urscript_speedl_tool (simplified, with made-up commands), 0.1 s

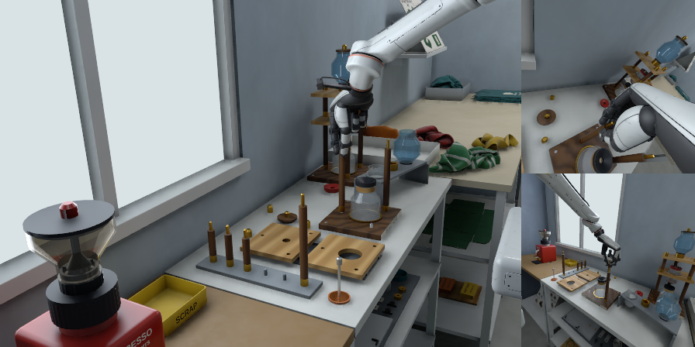R 214 378 1345, -1 100 0, -9 0 100, 6, tips 21 52 176, 34 79 178, 8 80 178, -14 61 80, -31 60 72. Base. Camera 593, -1 31 95, 100 5 0

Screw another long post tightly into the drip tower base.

speedl(in_tool([0.004, 0.002, -0.001, -0.01, 0.01, 1.78]), a=5)
rq_move(255)
set_thumb([0.000, 0.000, 0.000])
set_index([0.000, 0.000, 0.000])
set_middle([0.000, 0.000, 0.000])
set_ring([0.000, 0.000, 0.000])
set_little([0.000, 0.000, 0.000])
set_base([0.000, 0.000, 0.00])
